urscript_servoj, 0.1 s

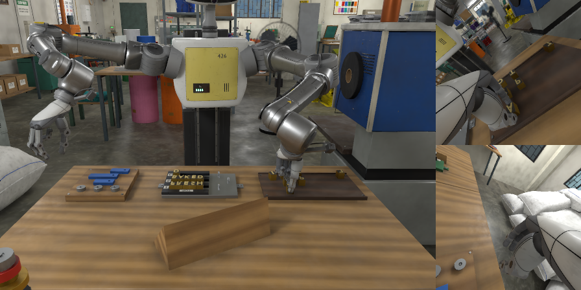R joints 56 99 -61 111 -118 75 -92, 525 -520 133, 0 0 -100, 61 -79 0, 29, tips 15 28 134, 25 73 135, 7 73 135, -11 44 72. L joints 84 32 -88 65 119 -105 -141, 638 163 32, -2 1 -100, 98 -17 -2, 10, tips 15 -31 135, 17 -69 136, 7 -47 80, -11 -43 71. Torso joints 655. Base. Camera 1478 -184 478, -93 14 -34, 15 99 0
servoj([0.9839, 1.7252, -1.0589, 1.9364, -2.0597, 1.3130, -1.6129]) # right
rq_move(184) # right
set_thumb([0.015, 0.028, 0.134]) # right
set_index([0.025, 0.073, 0.135]) # right
set_middle([0.007, 0.073, 0.135]) # right
set_ring([-0.011, 0.044, 0.072]) # right
servoj([1.4650, 0.5506, -1.5273, 1.1382, 2.0808, -1.8367, -2.4561]) # left
rq_move(230) # left
set_thumb([0.015, -0.031, 0.135]) # left
set_index([0.017, -0.069, 0.136]) # left
set_middle([0.007, -0.047, 0.080]) # left
set_ring([-0.011, -0.043, 0.071]) # left
set_torso([0.655])
set_base([0.000, 0.000, 0.0000])

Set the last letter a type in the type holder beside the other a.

set_thumb([0.014, 0.028, 0.134]) # right
set_index([0.026, 0.073, 0.135]) # right
rq_move(255) # left
set_thumb([0.016, -0.040, 0.132]) # left
set_index([0.018, -0.059, 0.133]) # left
set_middle([0.007, -0.047, 0.078]) # left
set_ring([-0.011, -0.043, 0.069]) # left
set_base([0.000, 0.000, 0.0002])
